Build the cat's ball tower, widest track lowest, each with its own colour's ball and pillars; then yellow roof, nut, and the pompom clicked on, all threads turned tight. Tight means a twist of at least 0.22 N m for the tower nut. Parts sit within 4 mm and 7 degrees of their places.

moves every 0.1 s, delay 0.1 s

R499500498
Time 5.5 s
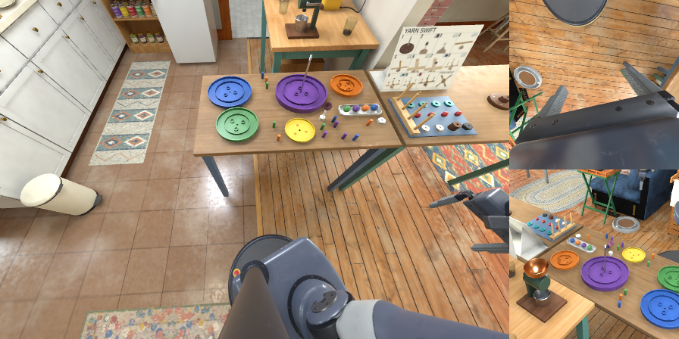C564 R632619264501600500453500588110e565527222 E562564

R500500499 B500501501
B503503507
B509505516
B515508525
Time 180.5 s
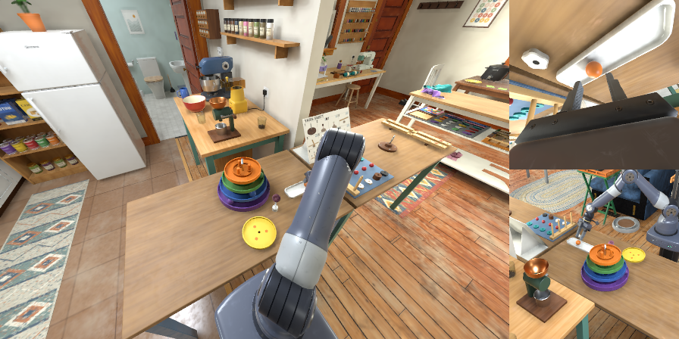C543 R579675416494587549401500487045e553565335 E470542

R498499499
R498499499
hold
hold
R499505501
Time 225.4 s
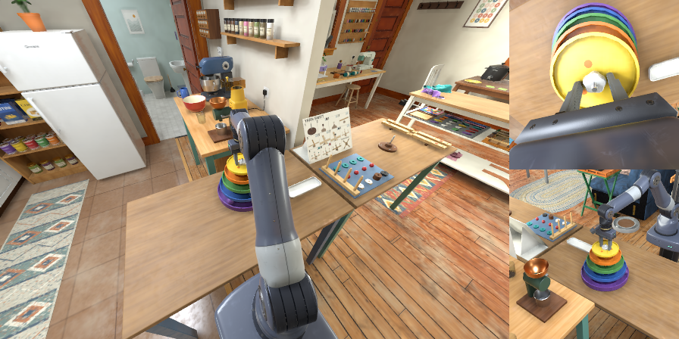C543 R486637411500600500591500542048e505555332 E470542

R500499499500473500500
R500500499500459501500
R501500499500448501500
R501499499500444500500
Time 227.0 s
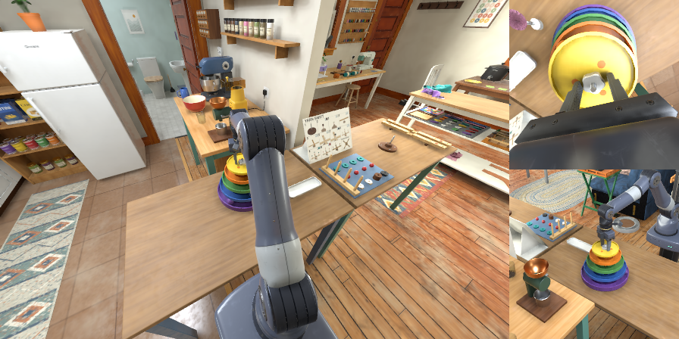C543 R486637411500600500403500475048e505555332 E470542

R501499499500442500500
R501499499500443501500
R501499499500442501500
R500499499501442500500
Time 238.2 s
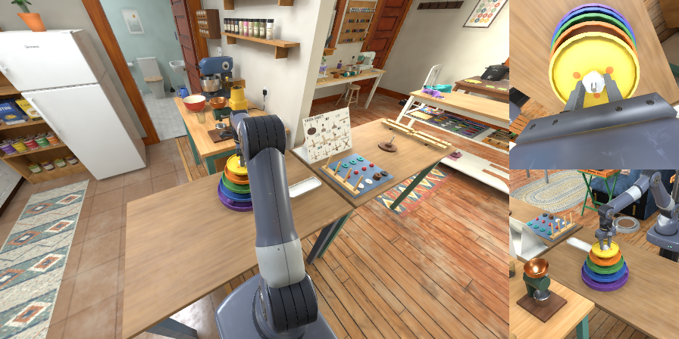C543 R486638411500600501493499600037e505555332 E470542

hold
hold
hold
hold
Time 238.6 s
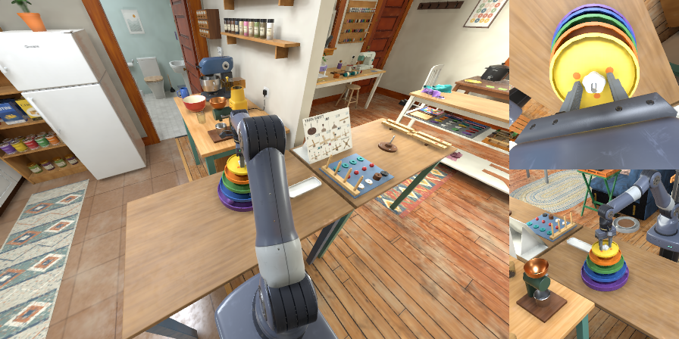C543 R486638411500600501493499600048e505555332 E470542

hold
R500490499
R501480499
R503475500500498500500
R506476502500494499500
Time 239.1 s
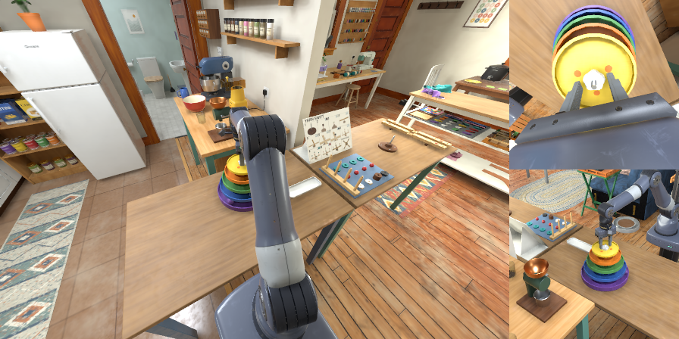C543 R486634411500600500494500600048e506554331 E470542

R512482505500488497500
R519489508501481496500
R524496510501476495500
R525499510502474495500
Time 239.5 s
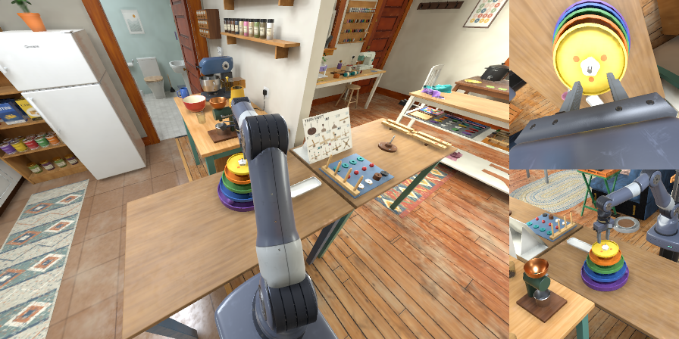C543 R491626413504600501476500597048e507554331 E470542

R525502509503473495500
R525504507504472495494
R524506506504472495500
R523507506504472495500
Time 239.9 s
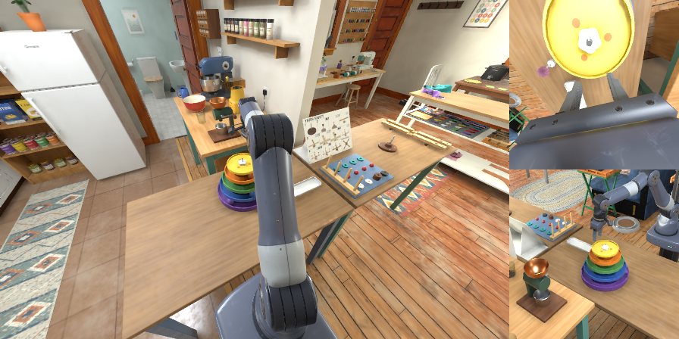C543 R502627417510599508440500580048e510553331 E470542

R523508505505472496500
R521508503506473497500
R520509502506473497500
R519510502506472498500
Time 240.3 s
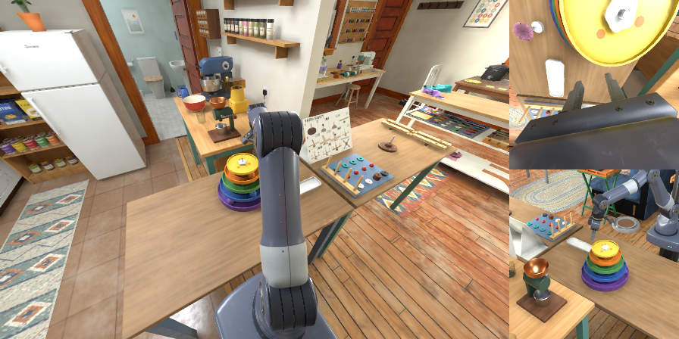C543 R511631420510598519413500549042e514551328 E470542

R518511501506472498500
R518511499507472499500
R517513497507472500500
R516513497507473500500
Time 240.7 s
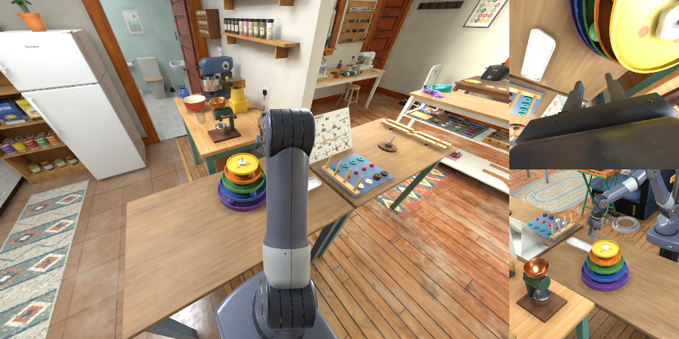C543 R519636420503595531400500509042e519548325 E470542

R515513496506472501500
R514514494506472501500
R513515493506472502500
R512515492506472503500
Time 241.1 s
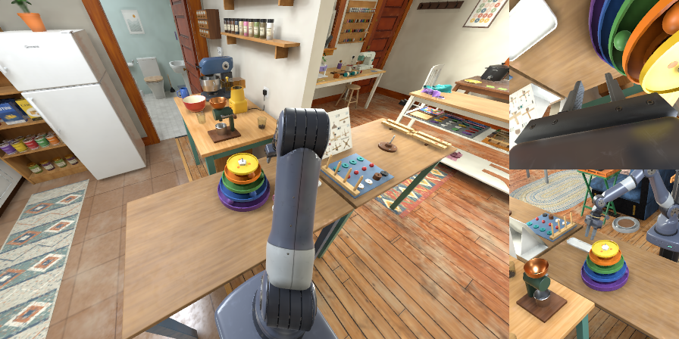C543 R526642419487592537405500468042e525547324 E470542

R512516490506472503500
R511517488505472504500
R510518486505472504500
R510518486505472505500
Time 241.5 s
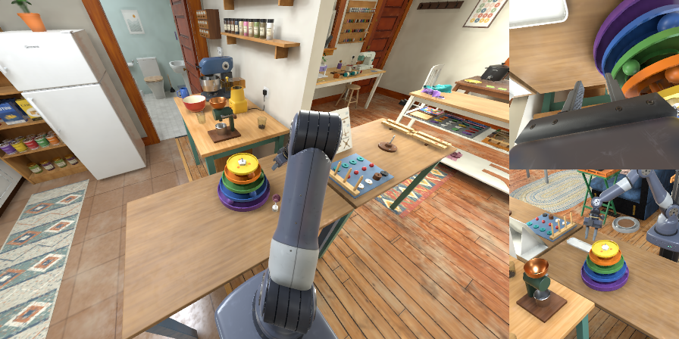C543 R531649415467588535426500432042e533551327 E470542

R509518484504472505500
R508518482503472506500
R508519481502472506500
R508521479502472506500
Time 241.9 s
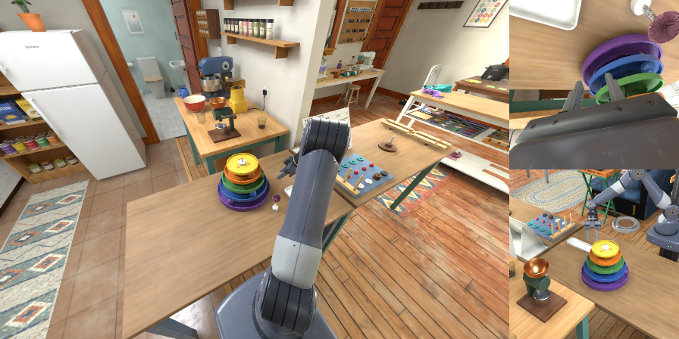C543 R535658408448582522460500408042e542558333 E470542

R506521477502472506500
R506522475501472506500
R505523473500472506500
R503524472499473506500
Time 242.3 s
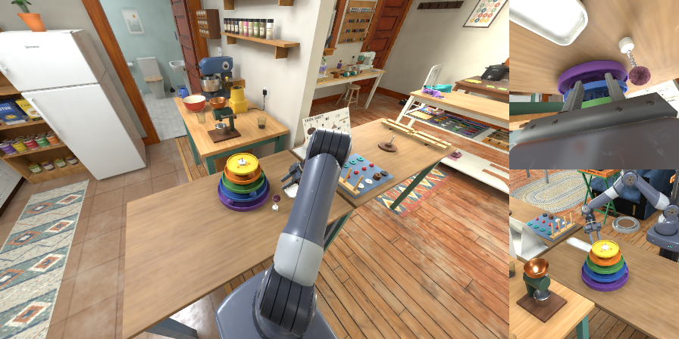C543 R538667399436577499502500400042e549569340 E470542

R501525471499475506500
R498524471498477505500
R495518476498484503500
R493513483499490502500
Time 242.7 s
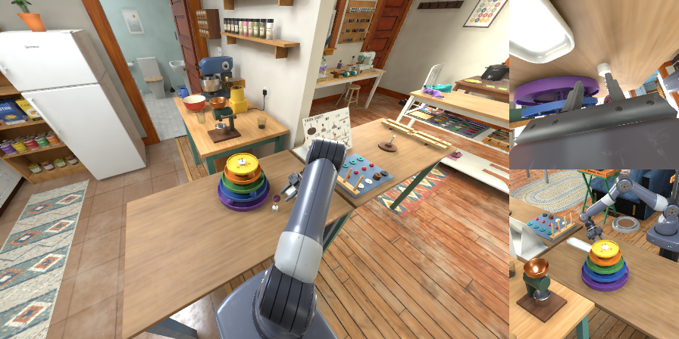C543 R538678387435571473538500408042e552579346 E470542

R495507491
hold
hold
hold
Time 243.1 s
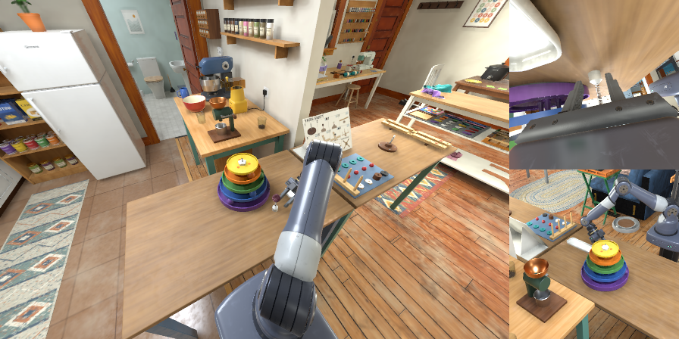C543 R537682382436569467546500411042e551581348 E470542

hold
hold
R499499500
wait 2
R499500499
hold
R499500498
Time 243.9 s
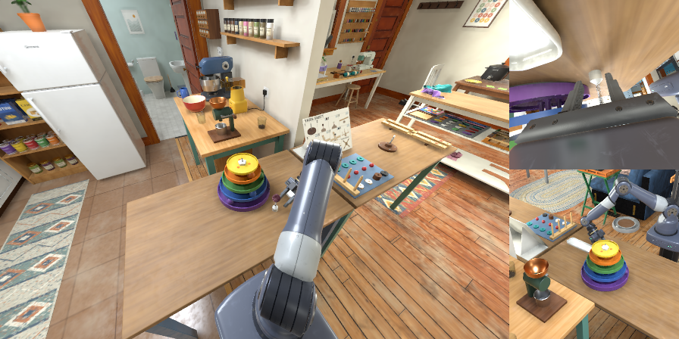C543 R536682383436569467546500411042e551581348 E470542

R494502496
R489506493
R484509491
R482510490
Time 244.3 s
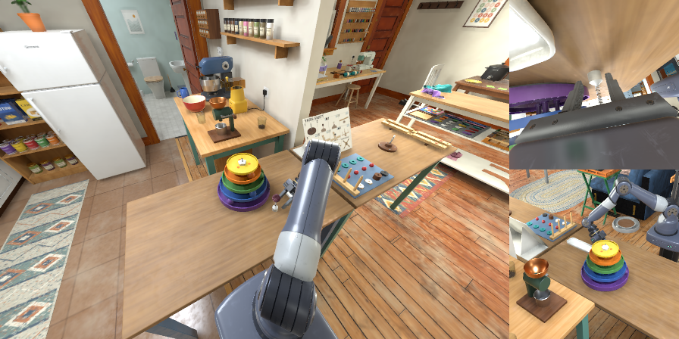C543 R533684381436569467546500411042e550581348 E470542

R484508491
R489505493
R495502496
hold
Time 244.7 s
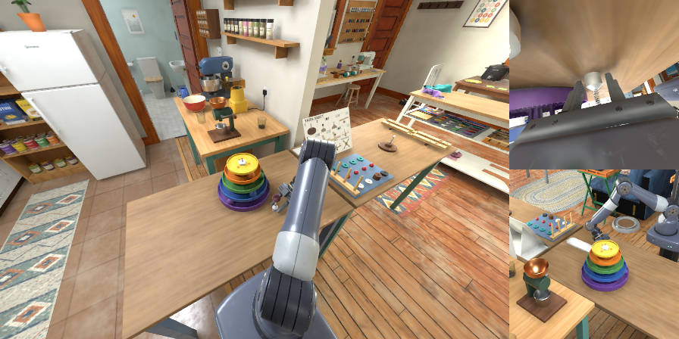C543 R527687378436569467546500411042e547580348 E470542

hold
R500499500500500500460
R500499500500500500460
R500500499500500500460
R500500499500500500467
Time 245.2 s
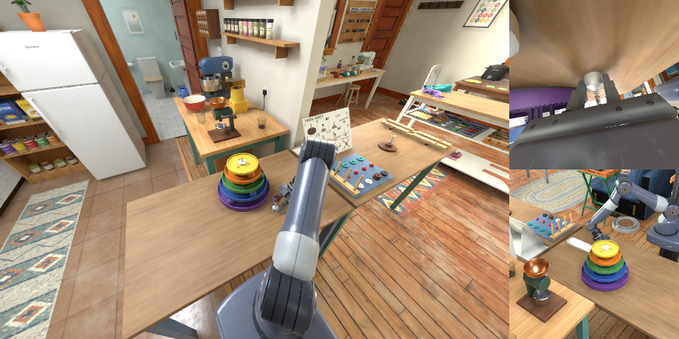C543 R527687378436569467546500411029e547580349 E470542

hold
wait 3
R500491499
R499481500
R498467502
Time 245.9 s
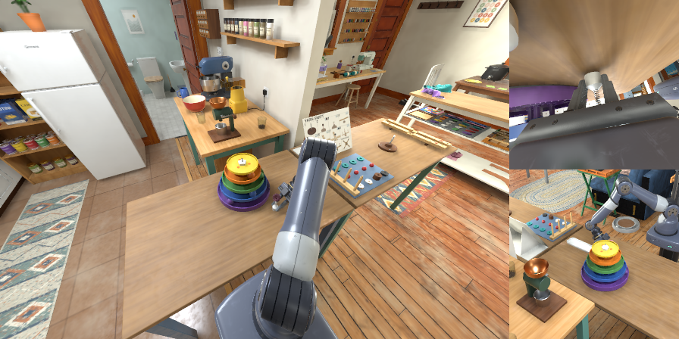C543 R527684378436569467546500411028e547579348 E470542

R495456504
R491448508500501500500
R487446511500502500500
R484447515500503501500
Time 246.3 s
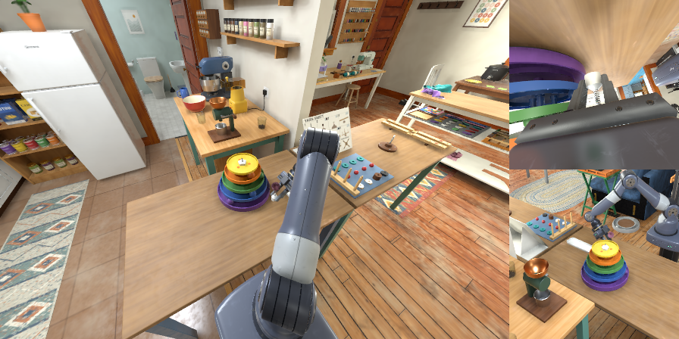C543 R524665381436570467545500411028e543569342 E470542

R481447517500503501500
R477449519500503501500
R474452522500504501500
R470456524500504500500
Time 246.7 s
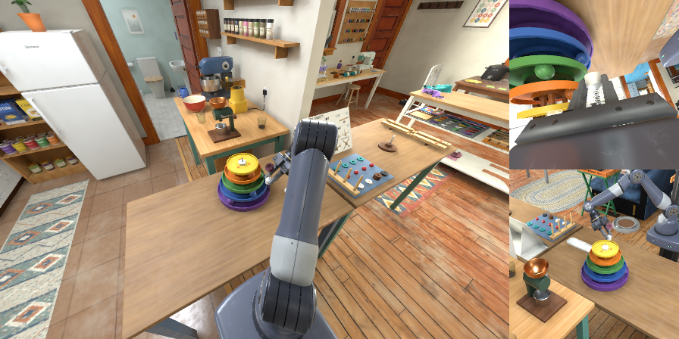C543 R516643388434570471541500409028e537560336 E470542

R467459526500504500500
R462465528500504501500
R460473529500505501500
R460482528500505500500
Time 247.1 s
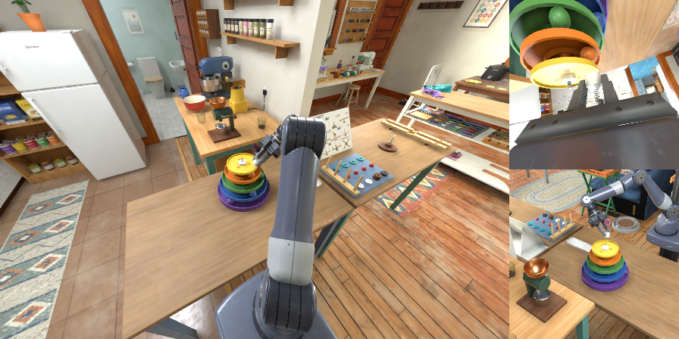C543 R500626400433569474536500407028e530558336 E470542

R464491525500504500500
R473499518
R484505511
R493504504501501500500
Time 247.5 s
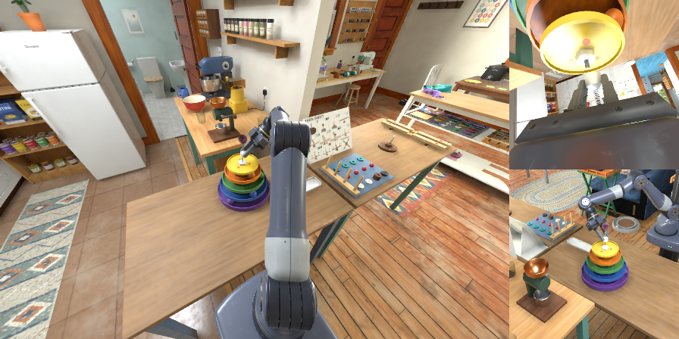C543 R487624410432570477532499405028e523563341 E470542

hold
hold
hold
hold
hold
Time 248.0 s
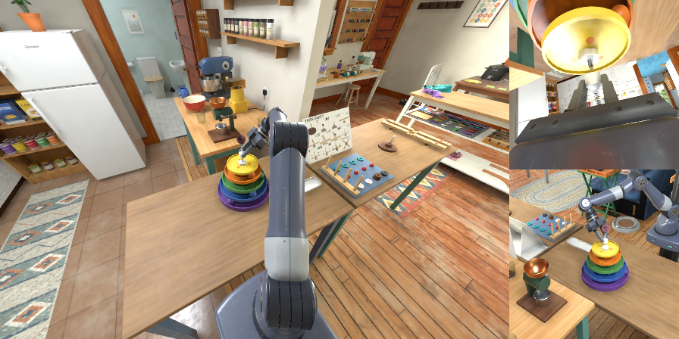C543 R486625410432570478531500405028e522563342 E470542

hold
R501499499
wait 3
R499503498
R498506497
R499506497
R500505499
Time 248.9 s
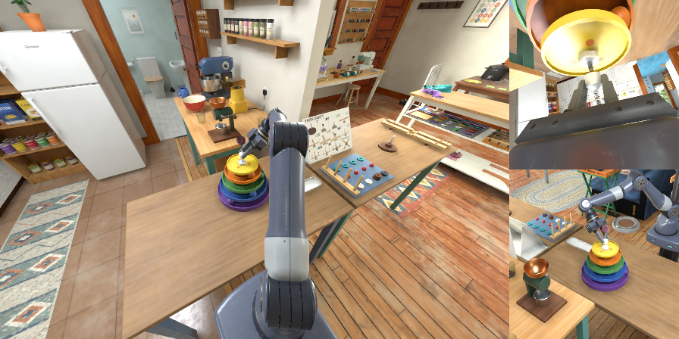C543 R485626410432570478531500405028e522563342 E470542

R501505499
R500504499
R500503499
R500503499
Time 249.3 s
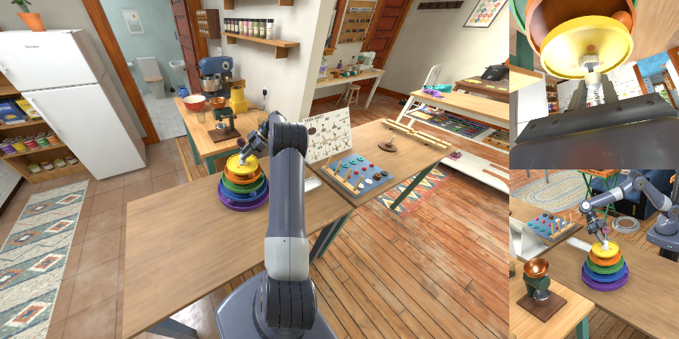C543 R485628410432570478531500405028e522564342 E470542

R501502499
hold
hold
hold
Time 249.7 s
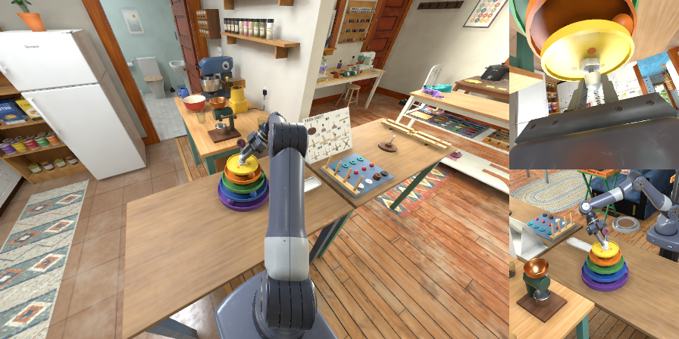C543 R485629410432570478531500405028e522564342 E470542

R500503499
R500507498
R500510498
R500514498
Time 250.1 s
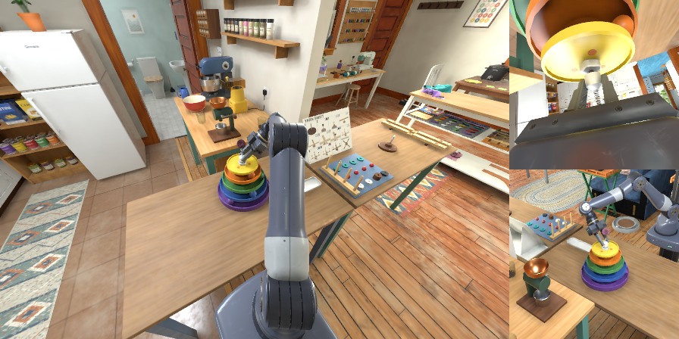C543 R485630410431569478531501405028e522564343 E470542

R500518499499500499500
R500521498
R500522498
hold
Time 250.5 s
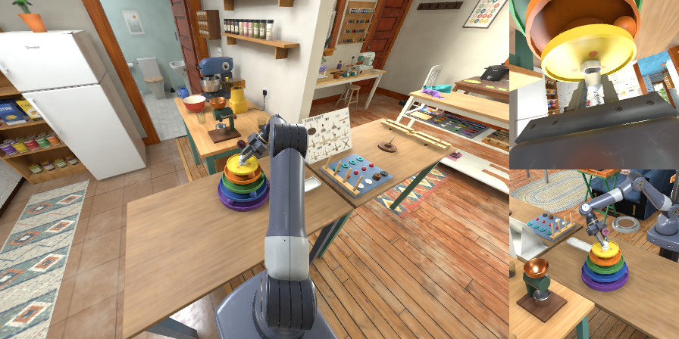C543 R485631411430568478531502405029e523566344 E470542

R500515498
hold
R500512498
R500508498
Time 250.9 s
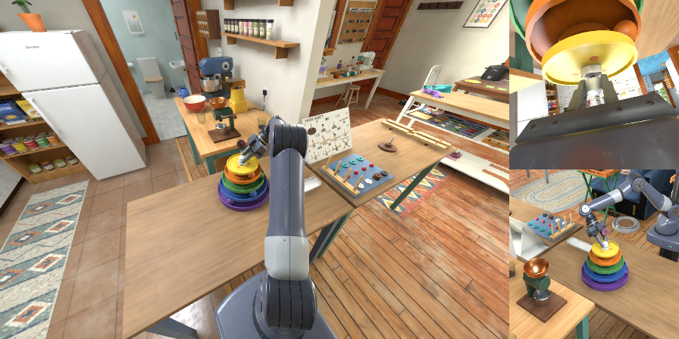C543 R485633411430568478531501405028e523566344 E470542

R501504498
R501501498
R501498498
R501497498
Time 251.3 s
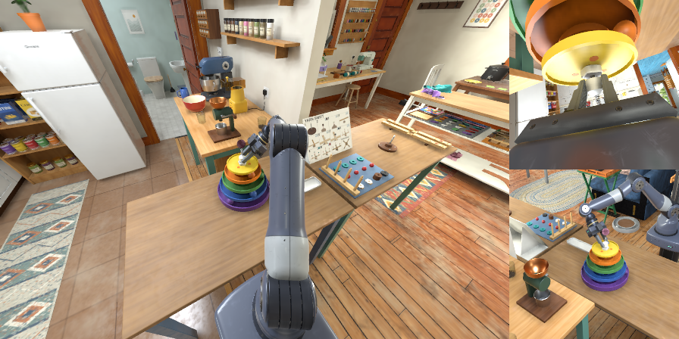C543 R485633410430568478531501405028e523565344 E470542

hold
hold
R501498498
R501499498500500499514
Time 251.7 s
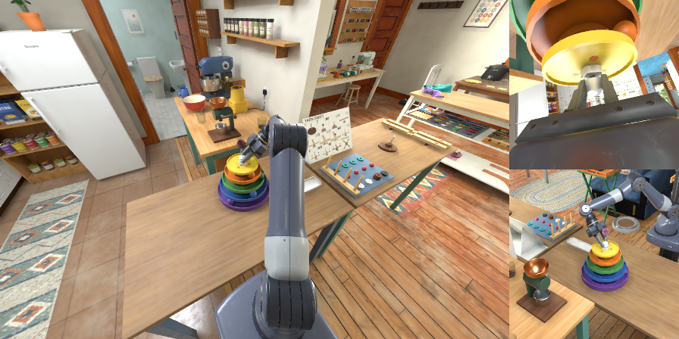C543 R485633410431569478531500405028e523565343 E470542

R501500498
hold
hold
R501499500
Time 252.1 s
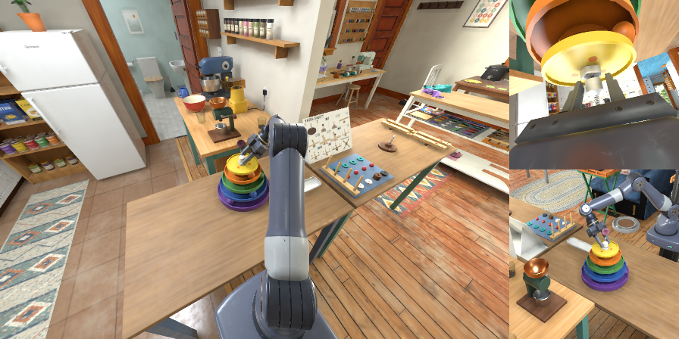C543 R486633410432570478531500405042e522565343 E470542

R508496501
R517493501
R525488495
R529484487
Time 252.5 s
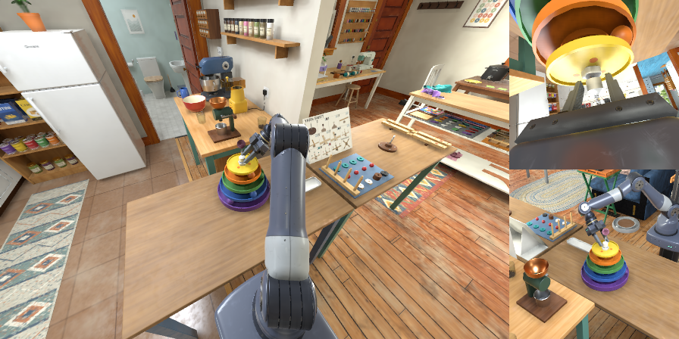C543 R489631411432570478531500405042e524565343 E470542

R526482476
R519483470
R512486473
R508491481
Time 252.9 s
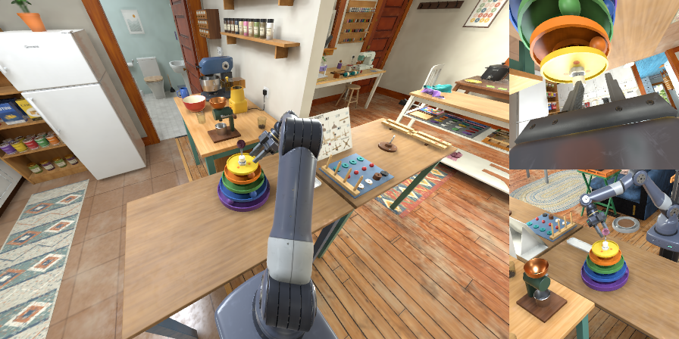C543 R500625402432570478531500405042e528557336 E470542

R504495490
hold
R500500499
hold
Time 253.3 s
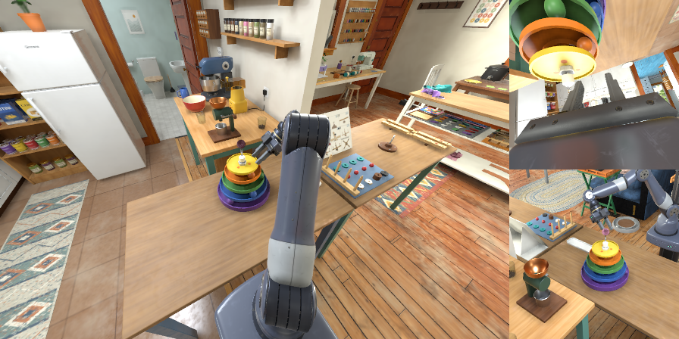C543 R502622397432570478531500405042e529554332 E470542

hold
hold
hold
hold
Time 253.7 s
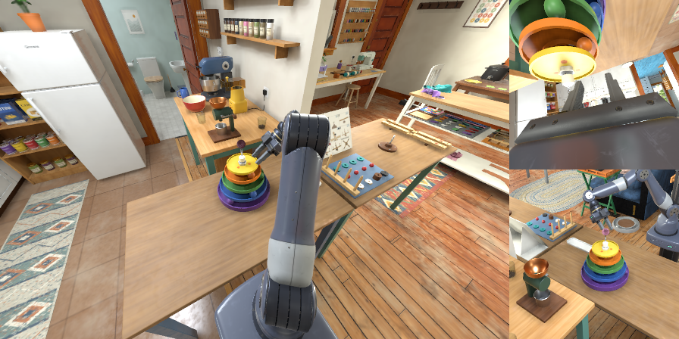C543 R502622397432570478531500405042e529554332 E470542

hold
hold
hold
hold
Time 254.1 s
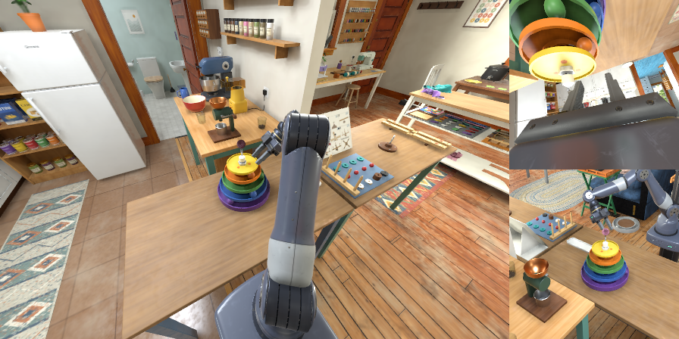C543 R502622397432570478531500405042e529554332 E470542

done
